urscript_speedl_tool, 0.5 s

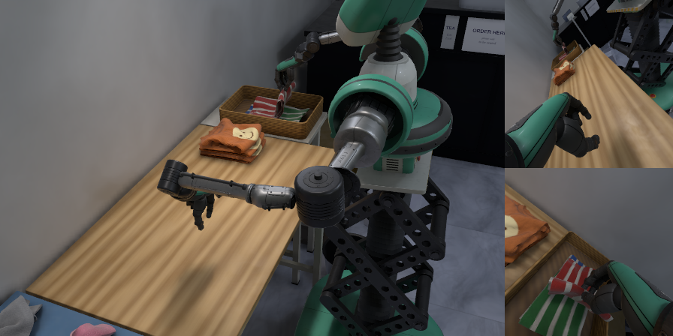R 107 832 1854, 0 100 0, -91 0 42, 0, tips 17 44 123, 25 58 126, 4 57 126, -13 52 122, -28 53 109. L -142 809 1008, 0 100 1, -33 0 -95, 20, tips 15 -23 124, 15 -71 125, 7 -44 74, -10 -40 66, -22 -39 59. Base. Camera 978, -1 55 84, 100 3 0

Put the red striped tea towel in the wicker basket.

speedl(in_tool([-0.002, -0.048, 0.081, 0.00, 0.00, 0.00]), a=5) # right
rq_move(255) # right
set_thumb([0.000, 0.000, 0.000]) # right
set_index([0.000, 0.000, 0.000]) # right
set_middle([0.000, 0.000, 0.000]) # right
set_ring([0.000, 0.000, 0.000]) # right
set_little([0.000, 0.000, 0.000]) # right
speedl(in_tool([0.000, 0.000, 0.000, 0.00, 0.00, 0.00]), a=5) # left
rq_move(202) # left
set_thumb([0.000, 0.000, 0.000]) # left
set_index([0.000, 0.000, 0.000]) # left
set_middle([0.000, 0.000, 0.000]) # left
set_ring([0.000, 0.000, 0.000]) # left
set_little([0.000, 0.000, 0.000]) # left
set_base([0.000, 0.000, 0.000])
